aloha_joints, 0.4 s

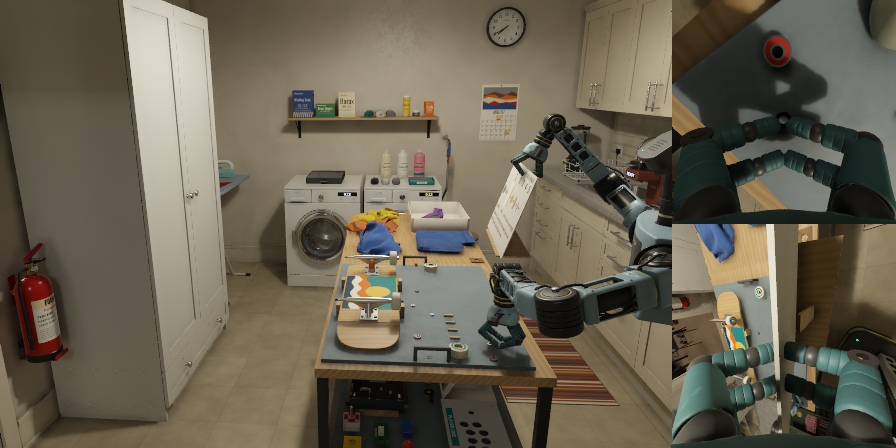R joints 118 67 -70 79 -85 111 -1, 483 -418 410, 42 13 -90, -86 -27 -44, 0, tips 19 -7 107, 19 5 107, -19 6 107, -19 -7 108. L joints 77 47 -90 112 78 -85 -122, 424 150 16, 0 0 -100, 99 -14 0, 5, tips 19 10 109, 19 -11 109, -19 -6 107, -19 7 107. Torso joints 687. Base. Camera 237 1502 738, 45 -85 -26, -88 -47 -1
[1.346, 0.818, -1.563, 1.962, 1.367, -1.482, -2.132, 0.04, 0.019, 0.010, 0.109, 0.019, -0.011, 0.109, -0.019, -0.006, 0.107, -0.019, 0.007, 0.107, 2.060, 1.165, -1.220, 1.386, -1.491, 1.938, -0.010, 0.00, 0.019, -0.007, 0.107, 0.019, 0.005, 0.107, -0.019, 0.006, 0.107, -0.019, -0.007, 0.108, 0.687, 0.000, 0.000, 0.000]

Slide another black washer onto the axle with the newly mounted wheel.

[1.383, 0.813, -1.555, 1.986, 1.297, -1.498, -2.085, 0.00, 0.019, 0.007, 0.107, 0.019, -0.006, 0.106, -0.019, -0.005, 0.107, -0.019, 0.006, 0.106, 2.061, 1.166, -1.218, 1.387, -1.491, 1.937, -0.009, 0.00, 0.019, 0.003, 0.097, 0.019, -0.007, 0.097, -0.019, -0.008, 0.096, -0.019, 0.009, 0.090, 0.688, 0.000, 0.000, 0.000]
